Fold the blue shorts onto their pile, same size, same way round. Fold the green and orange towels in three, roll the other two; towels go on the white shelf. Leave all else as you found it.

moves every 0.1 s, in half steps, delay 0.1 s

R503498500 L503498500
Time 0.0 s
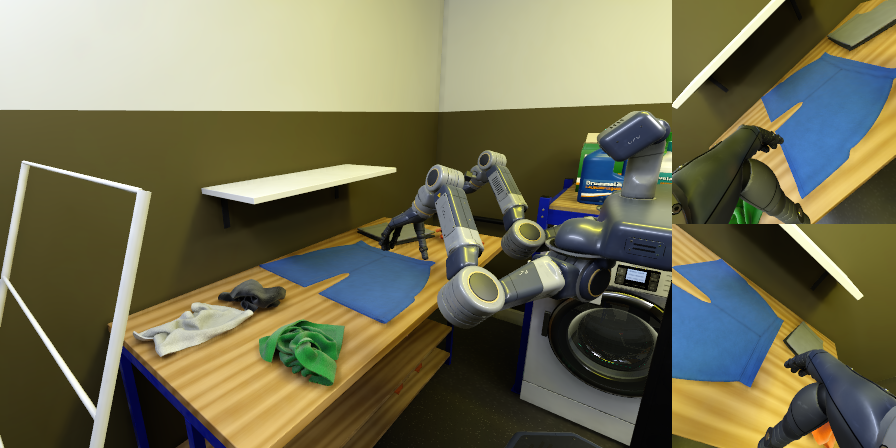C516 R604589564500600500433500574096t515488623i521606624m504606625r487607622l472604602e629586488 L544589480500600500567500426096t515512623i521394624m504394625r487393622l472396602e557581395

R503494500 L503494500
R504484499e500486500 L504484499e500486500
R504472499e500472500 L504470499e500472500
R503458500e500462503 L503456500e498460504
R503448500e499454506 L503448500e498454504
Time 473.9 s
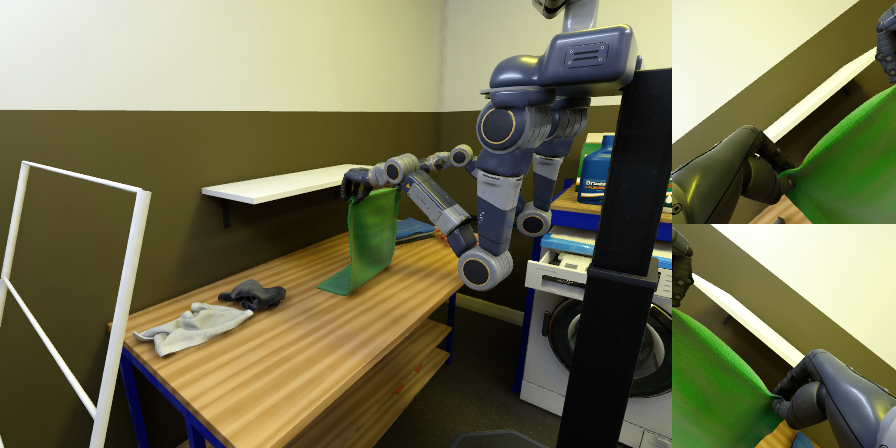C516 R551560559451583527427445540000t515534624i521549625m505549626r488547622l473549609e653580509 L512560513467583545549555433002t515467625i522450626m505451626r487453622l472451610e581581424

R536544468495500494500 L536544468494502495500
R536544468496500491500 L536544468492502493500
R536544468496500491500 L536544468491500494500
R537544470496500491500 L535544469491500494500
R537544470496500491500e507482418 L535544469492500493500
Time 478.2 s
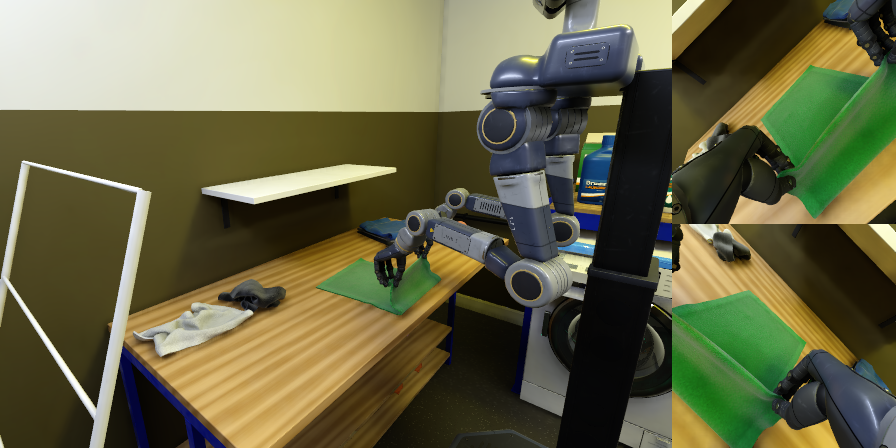C516 R567618544503600499411503546000t515534624i521549625m505548626r488547622l473549609e655581498 L535619492502600498566497425002t515467625i522450625m505451626r487453622l472451610e591579409

R471524521494498492500 L481524514492496493500
R473526520494498492500 L482524513492496493500
R473526517496498491500 L482524513492498493500
R475526516497498492500 L484522512492498493500
R480522513496498495500 L487518510494498495500
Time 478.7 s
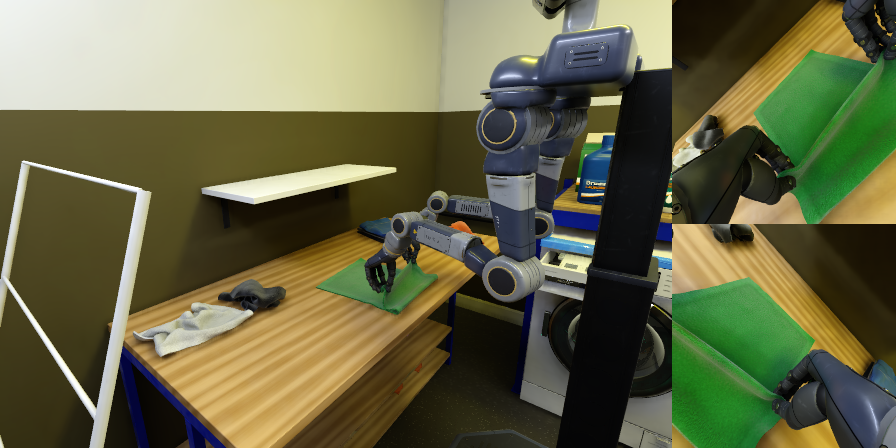C516 R559626550513599494411514544000t515534624i521549625m505548626r488547622l473549609e649579517 L530625496509599490568486428002t515467625i522450625m505451626r487453622l472451610e585581418

R487516510496498495500 L490514507495498496500
R495508504 L496508501
R499502498500500500500 L499502498
hold
hold
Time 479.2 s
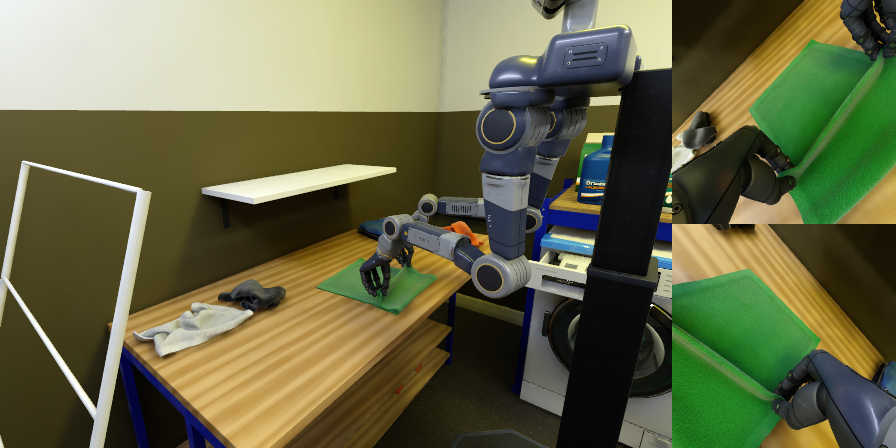C516 R557629552516598492412518544000t515534624i521549625m505548626r488547622l473549609e646578521 L528628498512598487568482429002t515467625i522450625m505451626r487453622l472451610e583581420

R502502499 L502500496
R500504500 L505504496
L506504495
R502502499 L505504494
hold
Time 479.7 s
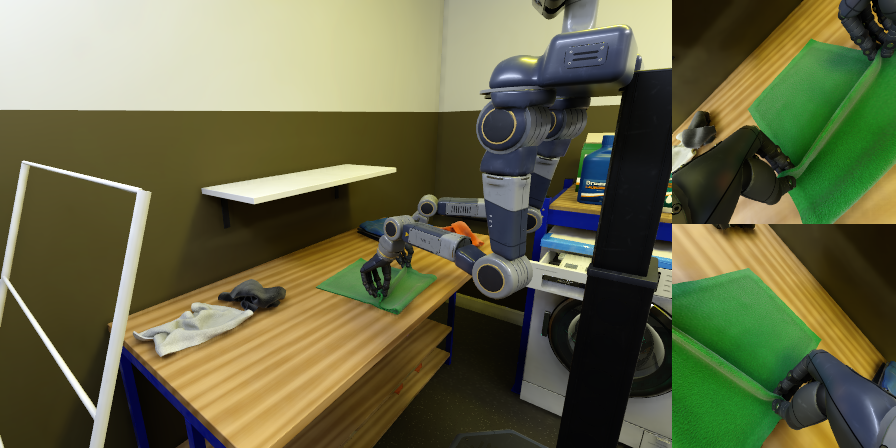C516 R557630552516598492412518544000t515534624i521549625m505548626r488547622l473549609e646578521 L529629497512598487568483429002t515467625i522450626m505451626r487453622l472451610e583581419

hold
R502500499
hold
Rt503529488i498483492m500491495 Lt504469487m500510495r500499500l500499500
Rt502519493i499493497m499500498r499507501l498506501 Lt503479492i499507497m499501498r499493501l498494501
Rt500500499i500512501m500515500r499517501l497517501 Lt501499498i500487502m498487500r499483501l498483501
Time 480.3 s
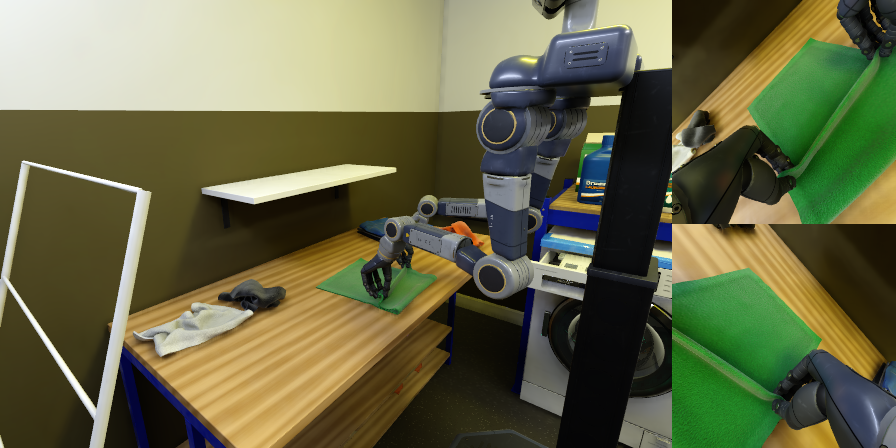C516 R557630552516598492412518544000t515534624i521550625m503549625r487549622l472550610e646578521 L529629497512598487568483429002t515467625i522450626m506450626r487451622l472449610e583581419

Rt500486500i500522501m500528502r499525501l499523500 Lt500513499i499478500m498477500r500473501l499476500
Rt500482501i500524499m501522500r501518500l501520499 Lt500518500i499479499m499481499r500482500l501482499
Rm501512499r501510499 Li499485498m500486499r501491499l501490499
Rt500494500i500506499r501505499l501506499 Lt500506500i500494499r501496499l502494499
Rt500499500 Lt500501500m500497500
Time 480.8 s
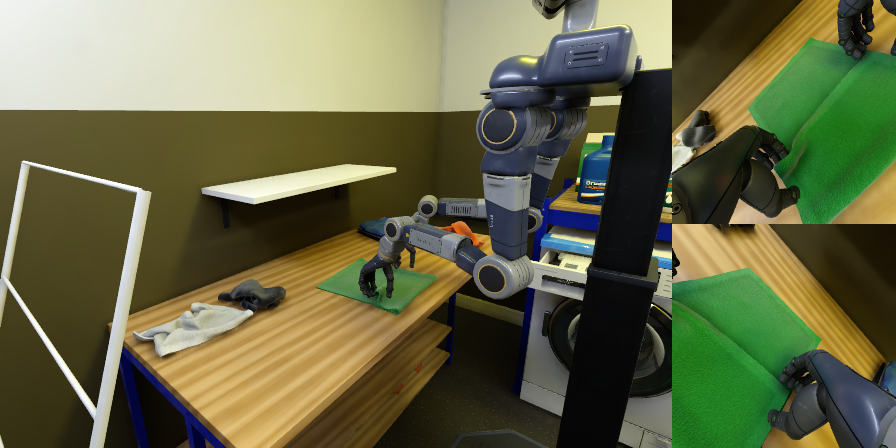C516 R557630552516598492412518544042t515518625i521576625m504575625r488574622l472576609e646578521 L529629497512598487568483429043t515482624i521424625m504425625r487426622l472425610e583581419

hold
Ll500499500
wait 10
R502498496
L503498498
hold
hold
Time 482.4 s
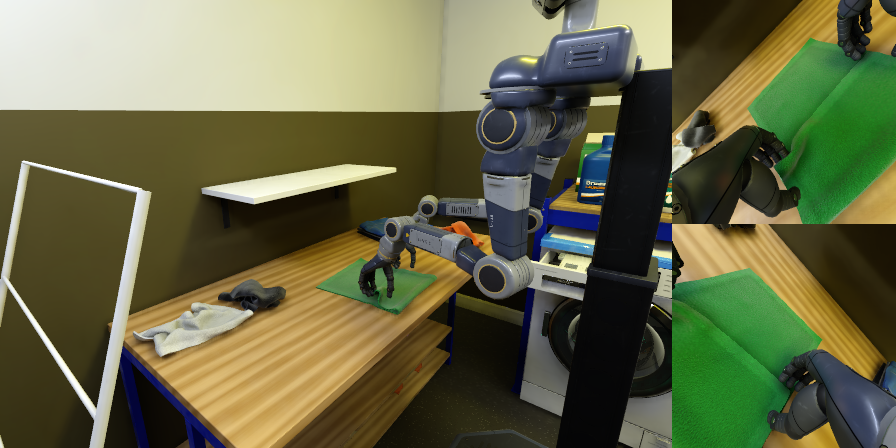C516 R557630551516598492412518543042t515518625i521575625m504575625r488575622l472578609e646578521 L529629497512598487568483429043t515482624i521424625m504424625r488425622l473422609e584581419

hold
R494498505502500503500e500496513 L492500506503500500500
R484498512502500506500 L482498513505500504500
R476498518503500508500 L470498520506500505500
R471496521504500509500 L463500525508500507500
